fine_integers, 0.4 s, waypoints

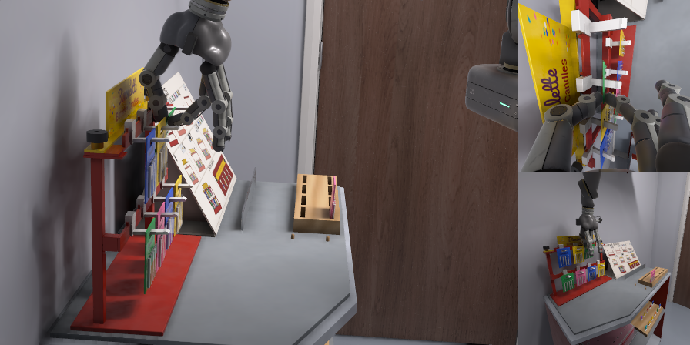R 691 -35 300, 30 -17 -94, -91 25 -33, 1, tips 0 -13 176, 30 96 176, 0 10 178, -30 95 176. Base. Camera 775 1270 564, -17 -95 -27, -99 17 4
69135,-3535,29995,-17823,23688,-4764,65,0,-1349,17558,3034,9623,17592,0,1045,17801,-3034,9510,17556,0,0,0

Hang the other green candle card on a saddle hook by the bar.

69125,-3527,29996,-17806,23670,-4802,1584,0,-2124,17560,3034,11609,16402,0,1809,17794,-3034,11510,16456,8,0,-2
